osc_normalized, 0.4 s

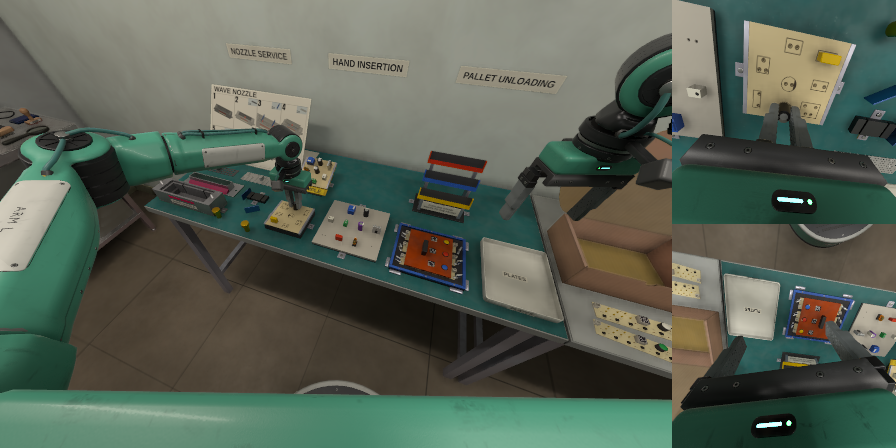R 429 -353 270, 0 0 -100, 0 100 0, 110. L 684 136 46, 0 0 -100, 33 94 0, 16. Camera 133 0 563, 67 1 -74, 1 -100 0

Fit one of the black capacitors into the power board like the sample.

[0.000, 0.000, 0.000, 0.000, 0.000, 0.000, -1.00, 0.000, 0.000, 0.000, 0.002, -0.003, 0.001, 0.44]
